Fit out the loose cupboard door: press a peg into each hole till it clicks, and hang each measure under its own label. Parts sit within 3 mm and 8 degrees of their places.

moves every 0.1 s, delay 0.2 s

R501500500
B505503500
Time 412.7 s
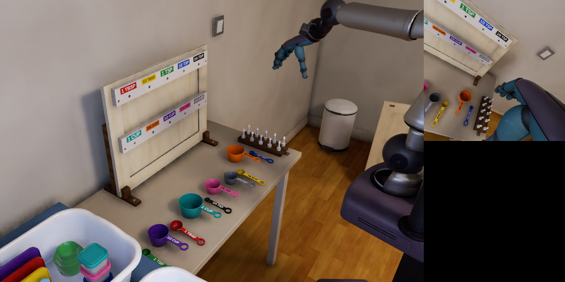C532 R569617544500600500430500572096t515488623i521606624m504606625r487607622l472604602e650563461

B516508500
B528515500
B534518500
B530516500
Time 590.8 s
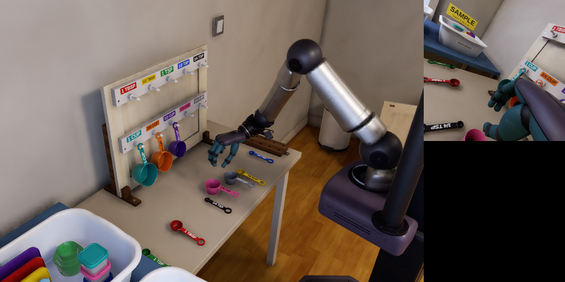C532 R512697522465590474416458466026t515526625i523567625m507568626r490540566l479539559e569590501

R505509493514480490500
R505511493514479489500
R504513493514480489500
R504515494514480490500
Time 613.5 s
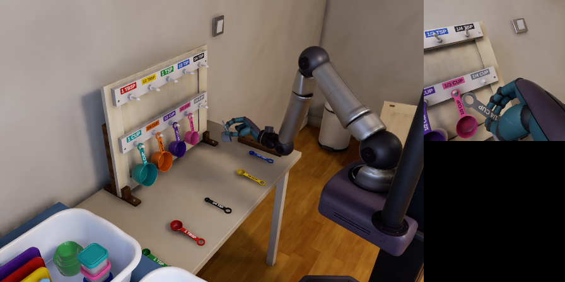C532 R521691573405529510495453588011t515534624i524560625m506560625r490542556l478542551e587607538

R491498514486520511500
R490498513486520511500
R489498512486520511500
R488499512486520510500
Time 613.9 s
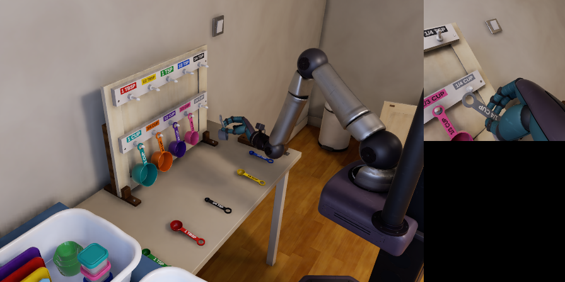C532 R518691578405521525517465592011t515534624i524560625m506560625r490543556l478542551e586609539

R486499513486520511500
R484498514487520510500
R481499516488517509500
R479499516491513507500
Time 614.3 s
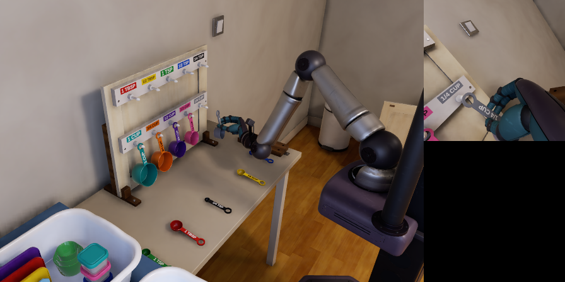C532 R514690584412515544542485589011t515534624i524560625m506560625r490543556l478542551e585611539

R484499512494508505500
hold
hold
hold
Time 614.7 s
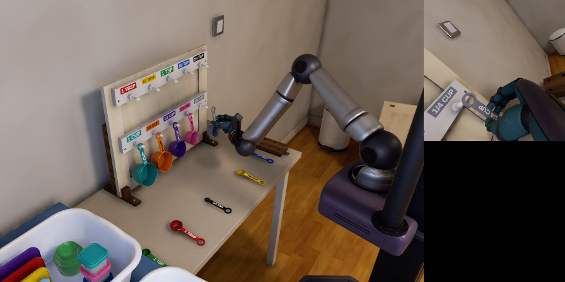C532 R508690589419513557557499582011t515534624i524560625m506560625r490543556l478542551e582614539

hold
R496499502502501499500
R491500504503502498500
R487500507503502498500
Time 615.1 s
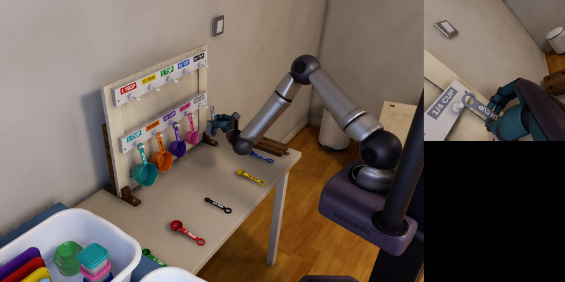C532 R507690590419513558558500581011t515534624i524560625m506560625r490543556l478542551e582614539

R486499509
R487499509
R488499509
R490500508
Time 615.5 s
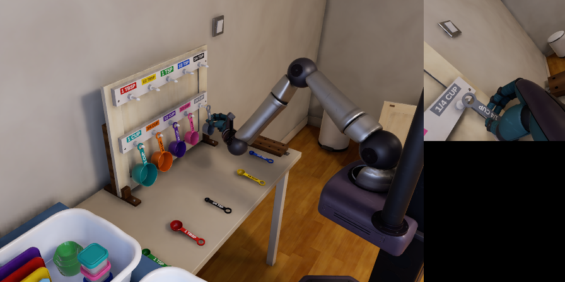C532 R503690592421513559559497580011t515534624i524560625m506560625r490543556l478542551e579617539

R492501506
R495503504
R498504502
hold
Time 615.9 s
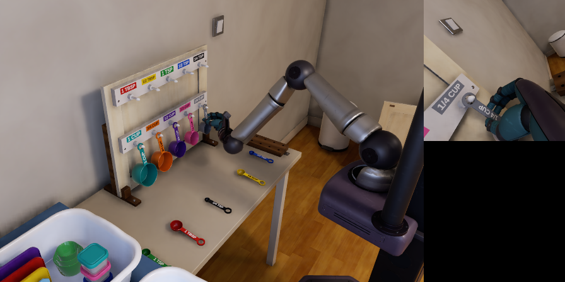C532 R500690595421513560560496580011t515534624i524560625m506560625r490543556l478542551e578619539

R501502500
hold
R501500499
hold
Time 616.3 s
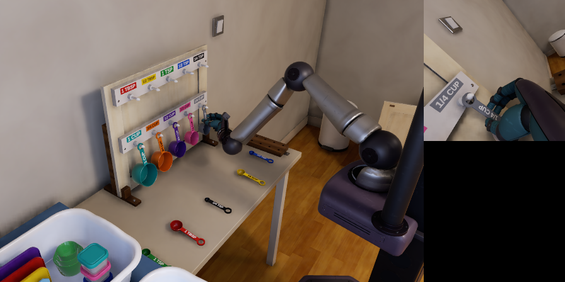C532 R499692595421513559560496580011t515534624i524560625m506560625r490543556l478542551e577620539

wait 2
Rt502515495i499492498m500493497
Rt500505499i499497499m500497499
Rt500499500i500501500m500501500
Rt499497500i500503500m500503500
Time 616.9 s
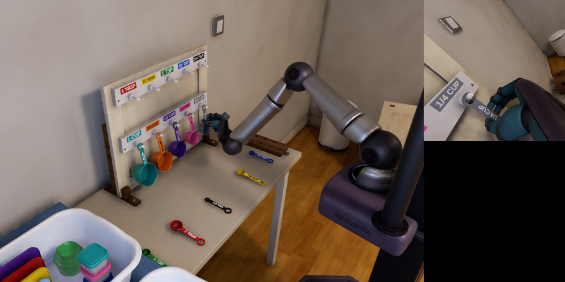C532 R499692595421513559560496580012t515534624i524561625m506560625r490543556l478542551e577620539

Rt500496500i500504500m500504500
hold
Rt500498500i500501500m500503500r500499502l500499501
Rt500499500i500501500r500498506l501498505
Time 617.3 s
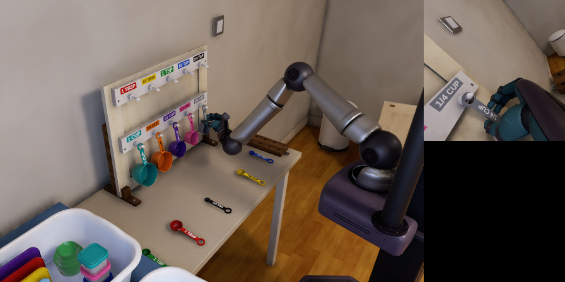C532 R499692595421513559560496580019t515530624i523564625m506564625r490543556l478542551e577620539

Rt500499500r500499504l500499503
Rr500497504l501498505
Rt500499500r500499505l500499504
R504498498
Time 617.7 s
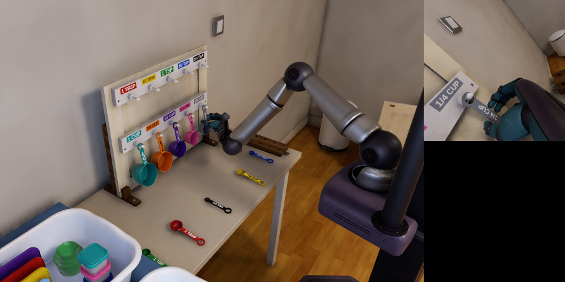C532 R499692595421513559560496580022t515528624i523566625m506566625r490541560l478540555e577620539

R507498496r500501503l500500502
R515497489501499500500
R522496483502497499500r500500501l501500501
R525496478506493496500
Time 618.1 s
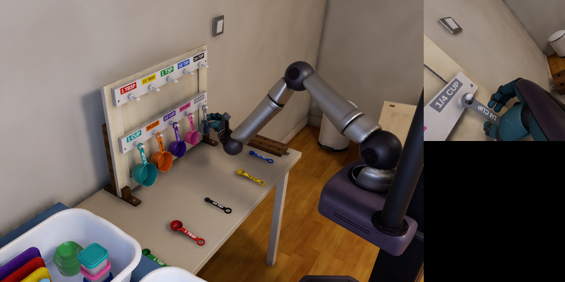C532 R500691594421513559560496580023t515528624i523566625m506566625r490540565l478539559e577620539

R523496477510488492500
R518497477513484490500
R513497477514482489500
R509498476514481489500
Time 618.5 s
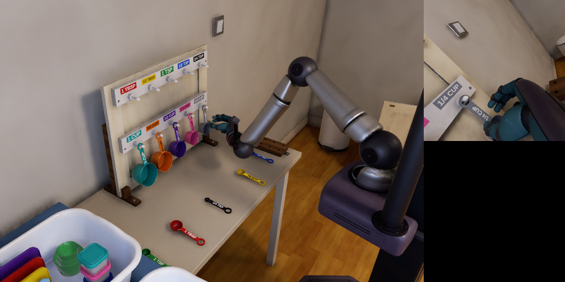C532 R507691588417513554552488584023t515528624i523566625m506566625r490540566l479539560e580616538

R506499475514481489500
R504499473514481489500
R503499472515481489500
R501499470515481488500
